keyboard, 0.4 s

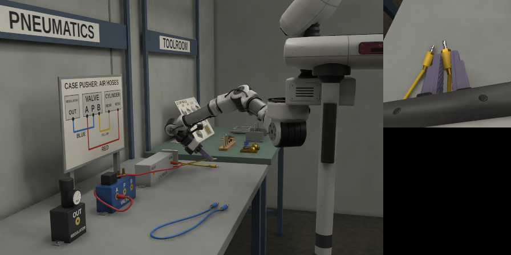R 75 409 1875, 73 67 13, 17 0 -98, 12. Base. Camera 468, 0 14 99, 100 1 0

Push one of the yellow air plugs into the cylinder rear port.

> a16 r11 s24 i1 q16 l1 x12
